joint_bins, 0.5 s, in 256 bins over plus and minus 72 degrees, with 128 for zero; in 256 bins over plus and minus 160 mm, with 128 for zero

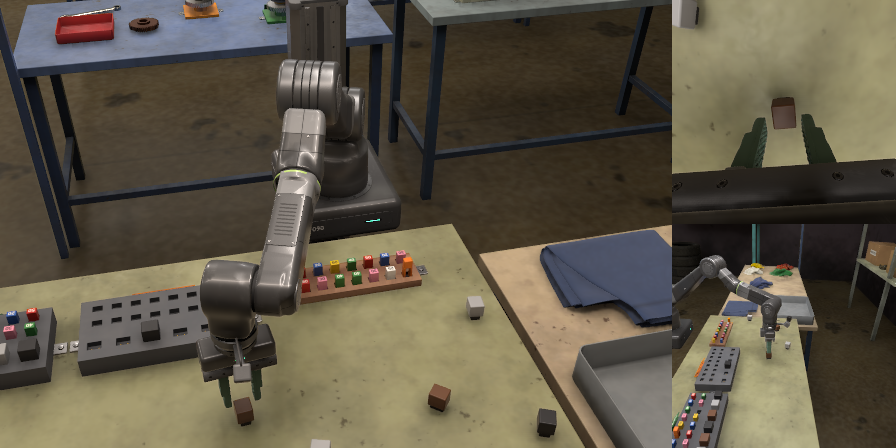R joints 20 64 41 0 76 -26, 695 -306 61, -1 0 -100, 9 -100 0, 35. Torso joints 509. Base. Camera 1478 -339 971, -78 18 -60, 23 97 0

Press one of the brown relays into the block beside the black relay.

128 129 128 128 127 129 82 128 128 128 128
